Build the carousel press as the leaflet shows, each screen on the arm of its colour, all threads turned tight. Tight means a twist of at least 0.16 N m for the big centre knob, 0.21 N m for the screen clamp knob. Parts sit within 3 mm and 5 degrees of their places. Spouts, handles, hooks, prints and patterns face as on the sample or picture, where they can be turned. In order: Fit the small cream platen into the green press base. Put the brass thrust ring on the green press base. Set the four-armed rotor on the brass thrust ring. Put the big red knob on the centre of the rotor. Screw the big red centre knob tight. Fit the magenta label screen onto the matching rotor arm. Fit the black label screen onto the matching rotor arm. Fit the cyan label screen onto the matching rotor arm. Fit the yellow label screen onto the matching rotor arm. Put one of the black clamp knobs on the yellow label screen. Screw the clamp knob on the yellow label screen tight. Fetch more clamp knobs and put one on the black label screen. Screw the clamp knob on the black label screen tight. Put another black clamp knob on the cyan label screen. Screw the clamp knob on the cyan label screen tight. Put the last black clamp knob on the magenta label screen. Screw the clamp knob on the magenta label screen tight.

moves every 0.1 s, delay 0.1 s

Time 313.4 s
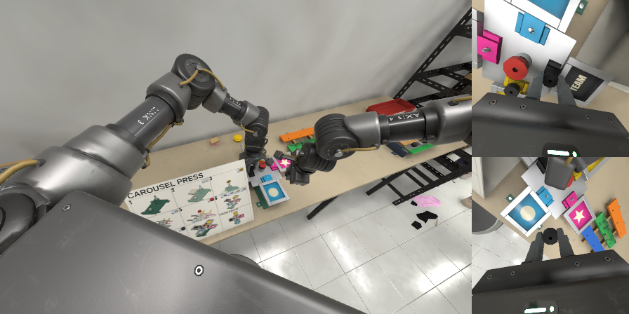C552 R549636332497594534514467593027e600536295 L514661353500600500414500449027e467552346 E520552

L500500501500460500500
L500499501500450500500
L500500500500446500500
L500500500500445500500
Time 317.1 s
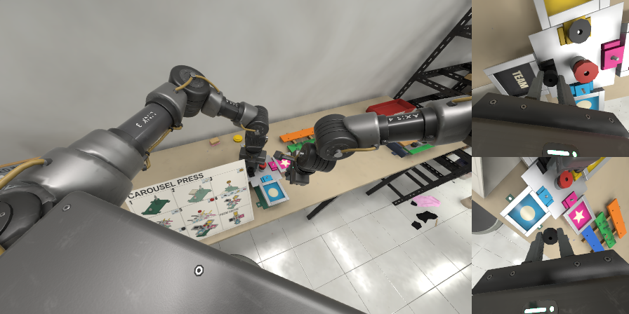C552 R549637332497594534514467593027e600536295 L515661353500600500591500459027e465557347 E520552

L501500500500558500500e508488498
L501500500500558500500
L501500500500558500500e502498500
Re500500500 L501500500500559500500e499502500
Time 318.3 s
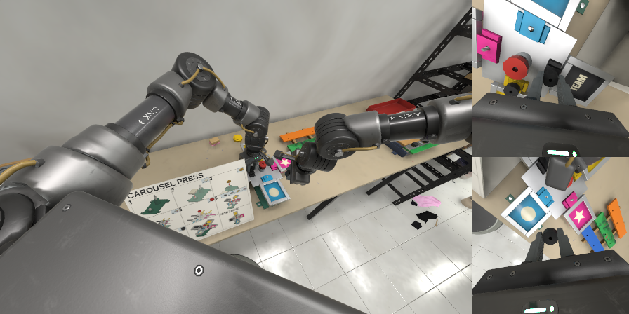C552 R549636332497594534514467593027e600536295 L515661353500600500408500460027e469550345 E520552

hold
hold
L500500500
hold
L500500500500493500511
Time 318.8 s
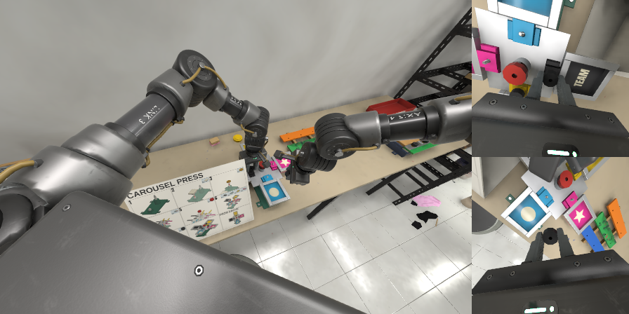C552 R549636331497594534514467593027e600535295 L515661353500600500406500467027e469549345 E520552

L500500500500482500500
L501500500500468500500
L500500500500455500500
L500500500500447500500
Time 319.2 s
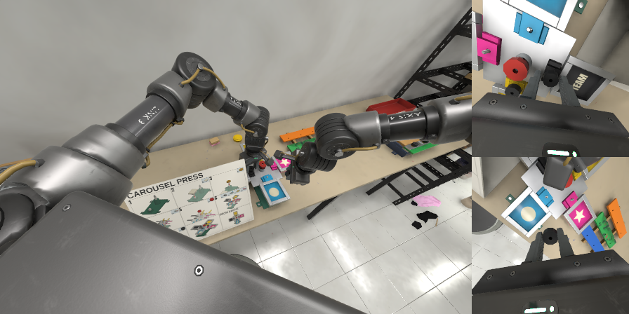C552 R549636331497594534514467593027e600535295 L515661353500600500420500439038e467553346 E520552

L500500500500444500500
L500500500500443500500
L499500500500443500500
L500500499500444500500
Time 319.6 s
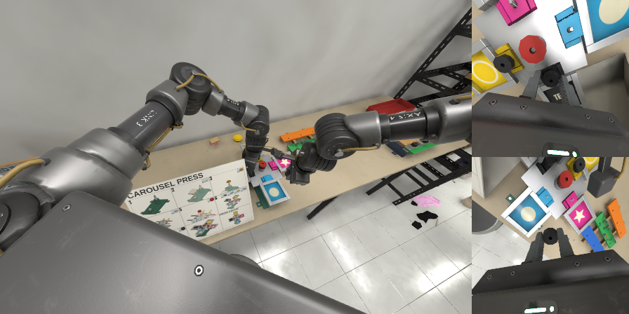C552 R549636331497594534514467593027e600535295 L515661353500600500478500403038e464557347 E520552

L500500500501445500500
L500500500501444500500
L500500500500444500500
L500500499500444500500
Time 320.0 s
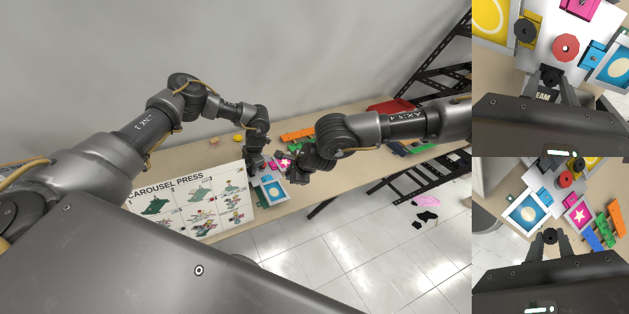C552 R549636331497594534514467593027e600535295 L515661353500600500561500421038e461565347 E520552

L500500499500445500500e496511499
L500500500500444500500e497506499
L500500500500443500500e501500500
L501500500500443500500
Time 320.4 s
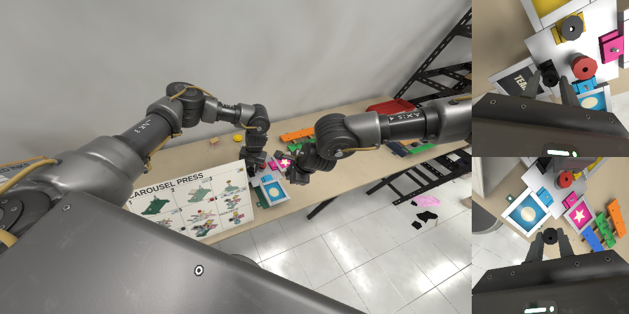C552 R549637332497594534514467593027e600536295 L514661353500600500599500488038e460568347 E520552

L501499499500445500500e500500500
L500500500500444500500e500499500
L500500500500444500500e501498500
L500500500500449500500
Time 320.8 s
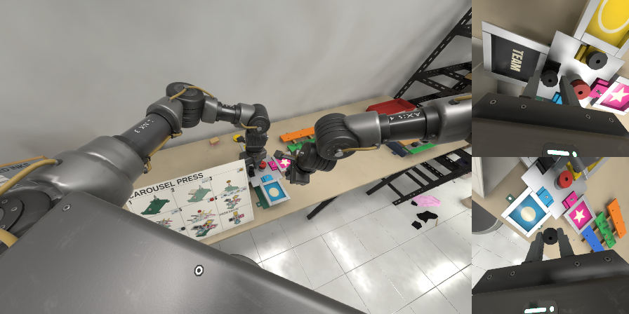C552 R549636331497594534514467593027e600536295 L515661353500600500584500554038e460568347 E520552

L500499500500459500500e500499500
L500500499500473500462
L500500499500487500500e503495501
hold
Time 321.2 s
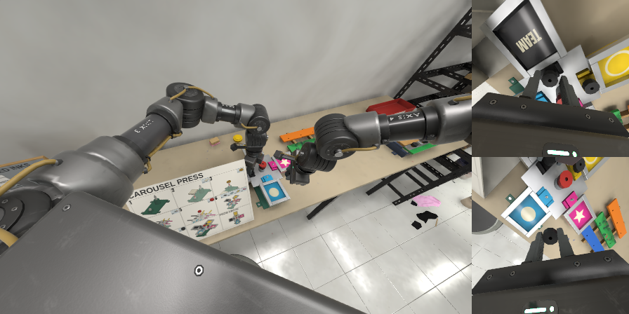C552 R549636331497594534514467593027e600536295 L515661353500600500538500592038e460568347 E520552

hold
hold
hold
L500499500500506500500
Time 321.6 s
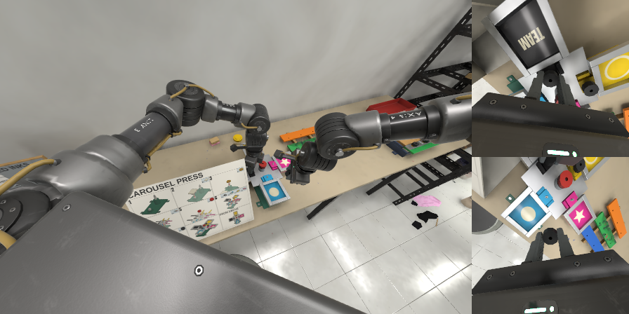C552 R549636331497594534514467593027e600535295 L515661353500600500537500593027e460567347 E520552

L500499500500518500500
L500499500500533500500
L500499500500546500500
L500499500500553500500
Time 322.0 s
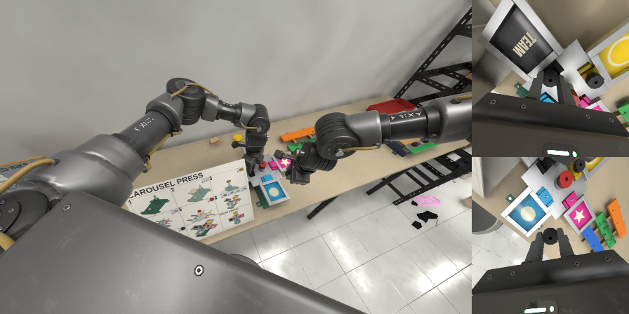C552 R549636331497594534514467593027e600535295 L515661353500600500565500576027e460565347 E520552

L500499500500555500500
L500499500500557500500e506483499
L500499500500557500500
L501499500500556500500
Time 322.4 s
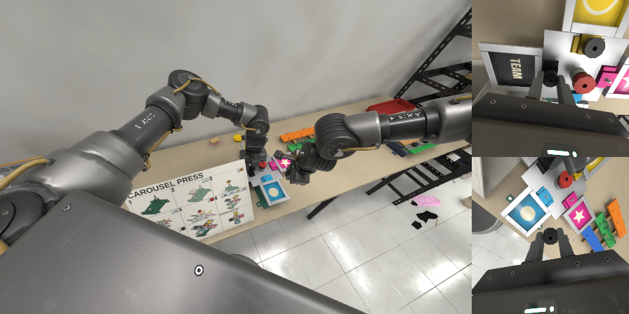C552 R549637332497594534514467593027e600536295 L515662353500600500600500499027e463560347 E520552

L501500500500557500500
L501500499500556500500
L500500500500556500500
L501499500500557500500e506490499
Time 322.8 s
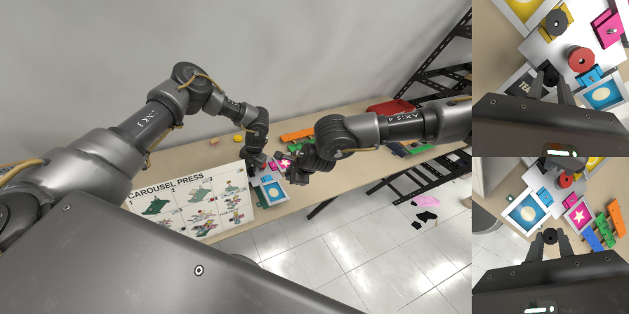C552 R549637332497594534514467593027e600536295 L515662353500600500569500428027e466555346 E520552

L500500500500557500500e501498500
L501500500500556500500
Re501500500 L501500500500556500500e500500500
L501500500500556500500e500502501
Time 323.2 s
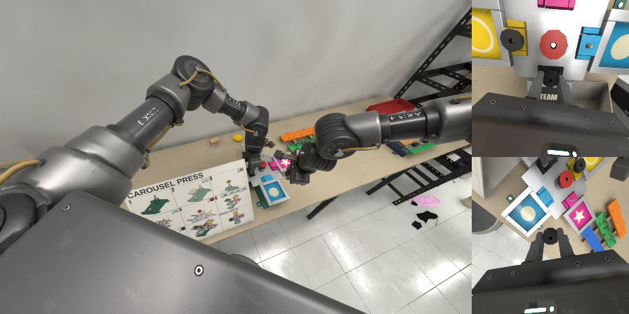C552 R549636331497594534514467593027e600536295 L515661353500600500497500400027e467553346 E520552

L501500500500557500500e500501501
Re500499500 L501500500500557500500e500500500
L501500500500556500500
L501500500500551500500
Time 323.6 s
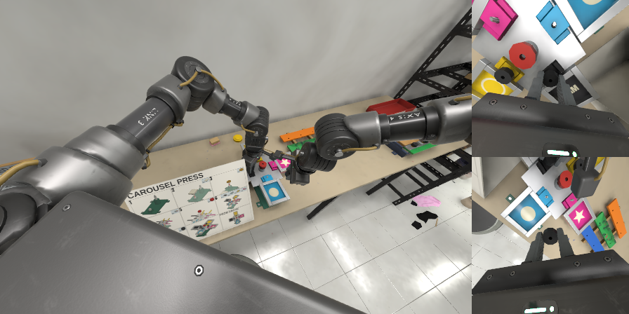C552 R549636331497594534514467593027e600536295 L515661353500600500426500432027e467553346 E520552

L500500500500542500500
L500500500500527500500
L500500500500513500500
hold
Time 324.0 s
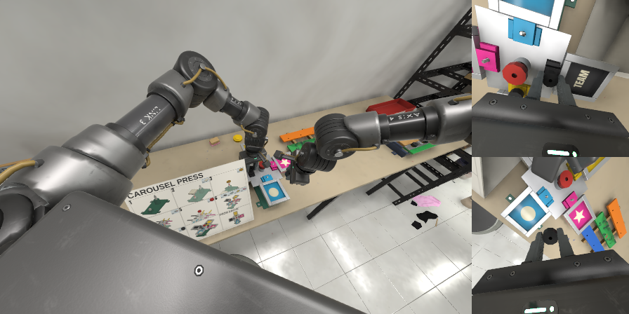C552 R549636332497594534514467593027e600536295 L514661354500600500405500469027e469550345 E520552

hold
L501500500500488500511
L501500500500474500500
L501500500500460500500
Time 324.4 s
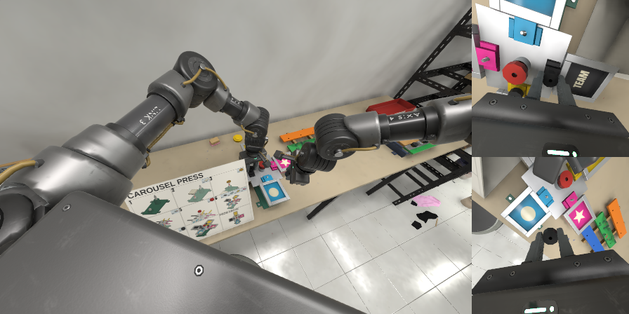C552 R549636332497594534514467593027e600536295 L515661354500600500411500454028e468551345 E520552

L501500500500450500500
L500500500500446500500
L499500500500445500500
L499500499500445500500
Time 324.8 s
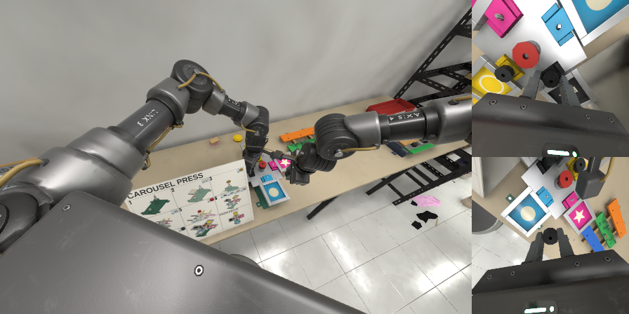C552 R549636331497594534514467593027e600536295 L515661353500600500455500411038e466555346 E520552

L499500499500445500500
L500500500500446500500
L500500500500446500500
L501500500500445500500
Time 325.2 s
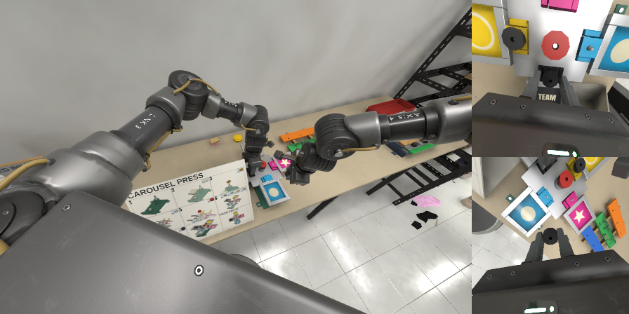C552 R549636331497594534514467593027e600536295 L515661353500600500540500408038e461563347 E520552

L500500499500446500500
L500500500500445500500
L500500500500445500500
L500500500500445501500e500505499
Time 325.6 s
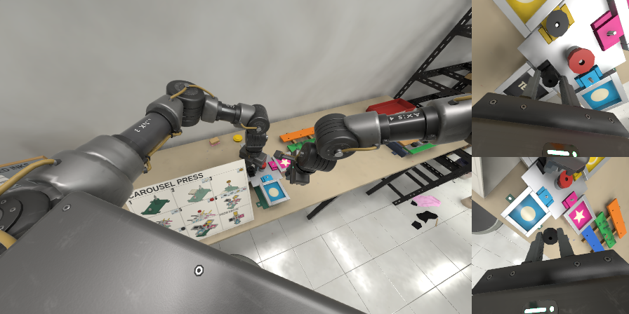C552 R549636331497594534514467593027e600536295 L515661353501600500593499462038e459568347 E520552

L500500499500445501500e500500499
L500500499500445500500e503496501
L500500499500446500500
L500499500500445500500e500499500
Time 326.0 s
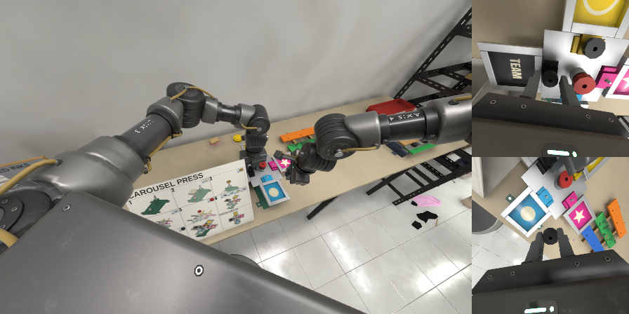C552 R549636331497594534514467593027e600535295 L515661353500600500593500537038e460568347 E520552

L500499500500446500500
L500500500500455500500e501500500
L499501499500466500462e502497501
L500500500500481500500
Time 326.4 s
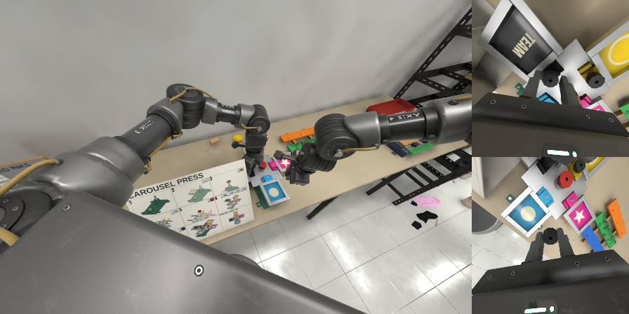C552 R549636331497594534514467593027e600536295 L515661353500600500556500583038e460569347 E520552

hold
hold
hold
hold
L500500500500502500500
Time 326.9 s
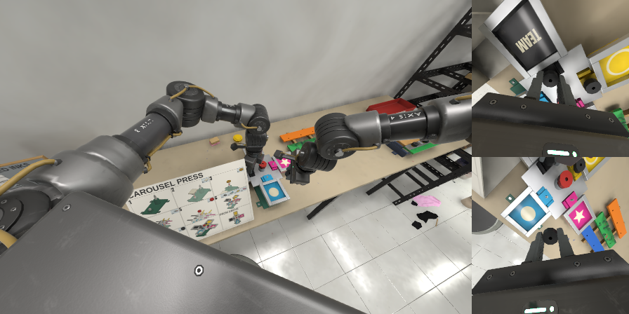C552 R549636331497594534514467593027e600535295 L515661353500600500546500589028e460567347 E520552

L500500500500512500500
L500500500500524500500
L500500500500539500500
L500500500500549500500
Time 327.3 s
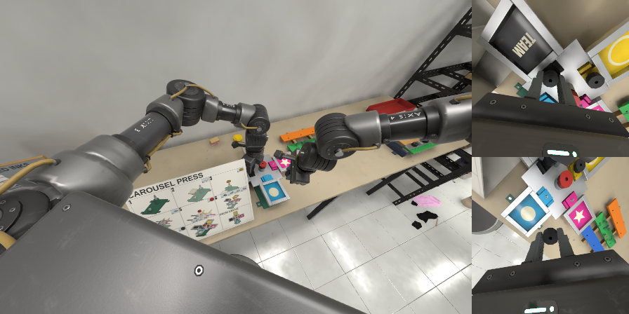C552 R549636332497594534514467593027e600535295 L515661353500600500571500570028e460566347 E520552

L500500500500554500500e506484500
L500500500500555500500
L500500500500555500500
L500500500500555500500
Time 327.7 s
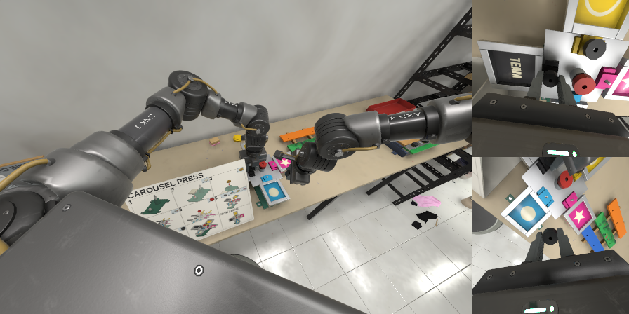C552 R549636332497594534514467593027e600536295 L515661353500600500600500502028e463560347 E520552

L500500500500555500500
L500500500500555500500
L500500500500555500500e510484498
Re501500500 L501500500500556500500e507488498
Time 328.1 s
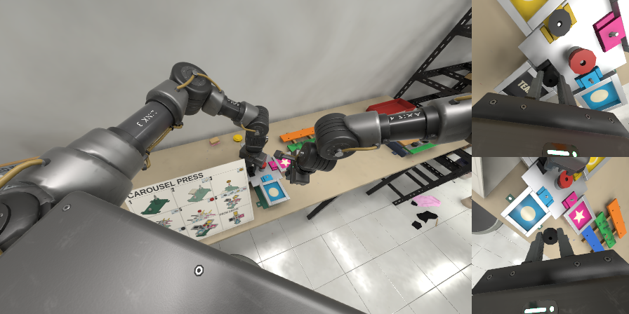C552 R549636332497594534514467593027e600536295 L515661353500600500579500439028e465556347 E520552

Re501500500 L501500500500555500500e503495499
Re501500500 L501500500500555500500e499500500
Re500499500 L501500499500555500500e499501500
Re500500500 L501500499500556500500e500500500
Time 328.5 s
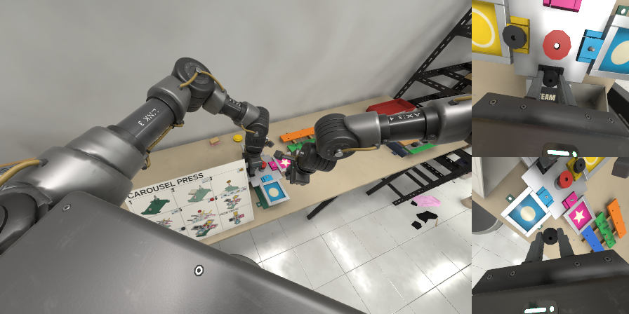C552 R549636331497594534514467593027e600536295 L515662353500600500513500401028e467554346 E520552

L501500499500555500500e500501500
L501500500500555500500
Re501500500 L501500500500555500500e500500500
L501500500500554500500
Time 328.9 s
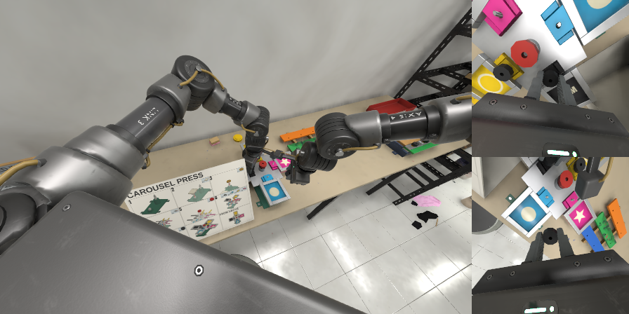C552 R549636331497594534514467593027e600535295 L515661353500600500440500420028e467553346 E520552

L500500500500546500500
L500500500500534500500
L500500500500519500500
L500500500500508500500
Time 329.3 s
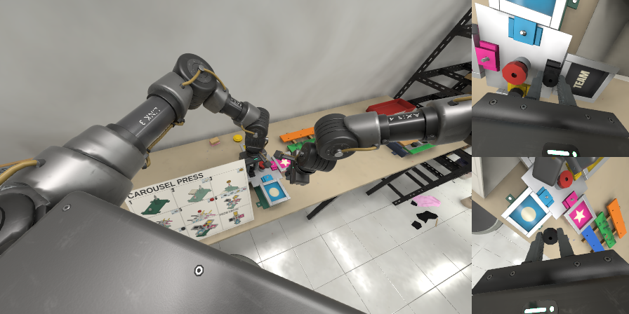C552 R549636332497594534514467593027e600536295 L515662353500600500405500468028e468551345 E520552

hold
hold
L500500500500487500510
L501500500500473500500
